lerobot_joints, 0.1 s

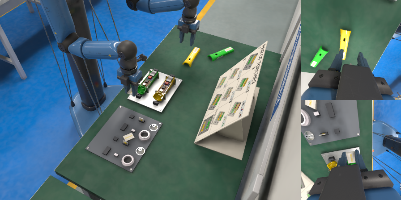R joints -4 -2 112 0 -110 89, 413 -196 83, 0 -1 -100, -100 -8 0, 27. L joints 1 5 108 0 -113 -86, 455 223 101, 0 0 -100, -100 -9 0, 46. Torso joints 717. Base. Camera 943 -802 940, -38 54 -75, 83 56 -2
{"right_j1.pos": -3.6, "right_j2.pos": -2.1, "right_j3.pos": 112.3, "right_j4.pos": -0.5, "right_j5.pos": -110.4, "right_j6.pos": 88.6, "right_grip.pos": 29, "left_j1.pos": 1.2, "left_j2.pos": 5.0, "left_j3.pos": 107.5, "left_j4.pos": 0.0, "left_j5.pos": -112.6, "left_j6.pos": -86.1, "left_grip.pos": 49, "t1.pos": 717.2, "forward.pos": 0.0, "left.pos": 0.0, "turn_left.pos": 0.0}

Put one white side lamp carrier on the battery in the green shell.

{"right_j1.pos": -12.1, "right_j2.pos": -1.5, "right_j3.pos": 110.9, "right_j4.pos": 0.0, "right_j5.pos": -109.7, "right_j6.pos": 97.4, "right_grip.pos": 22, "left_j1.pos": 1.2, "left_j2.pos": 5.0, "left_j3.pos": 107.5, "left_j4.pos": 0.1, "left_j5.pos": -112.6, "left_j6.pos": -86.1, "left_grip.pos": 49, "t1.pos": 717.2, "forward.pos": 0.1, "left.pos": -0.1, "turn_left.pos": 0.0}
